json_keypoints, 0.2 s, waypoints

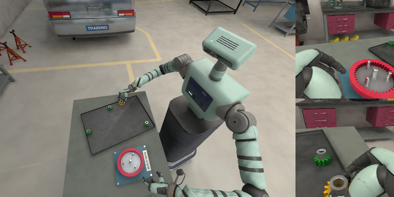R 452 -334 32, 47 52 -71, 75 -67 0, 13, tips 13 20 105, 13 56 106, 5 37 63. L 505 229 149, -9 -70 -71, -99 12 0, 40, tips 12 -3 104, 13 -75 106, 5 -36 62. Base. Camera 626 301 878, -34 -53 -77, -89 46 8
{"right": {"points": [395.3, -397.4, 116.8, 439.3, -323.3, 31.6, 464.2, -345.5, 31.7], "thumb": [12.8, 20.4, 104.8], "index": [12.9, 56.1, 105.9], "middle": [5.0, 36.8, 62.5]}, "left": {"points": [515.5, 312.9, 233.9, 475.1, 232.7, 148.8, 534.6, 225.3, 148.8], "thumb": [12.2, -3.2, 104.2], "index": [12.8, -75.3, 105.7], "middle": [5.3, -36.2, 62.1]}, "base": [0.0, 0.0, 0.000]}

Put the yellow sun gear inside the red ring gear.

{"right": {"points": [396.6, -397.4, 117.7, 444.2, -327.4, 32.0, 459.3, -340.6, 32.0], "thumb": [13.8, 28.4, 102.8], "index": [13.9, 47.1, 102.9], "middle": [5.0, 36.8, 59.5]}, "left": {"points": [516.3, 312.9, 234.5, 476.0, 233.0, 149.1, 535.5, 225.5, 149.1], "thumb": [12.5, -3.7, 104.2], "index": [12.1, -75.8, 105.5], "middle": [5.3, -36.2, 62.2]}, "base": [0.3, 0.5, 0.000]}
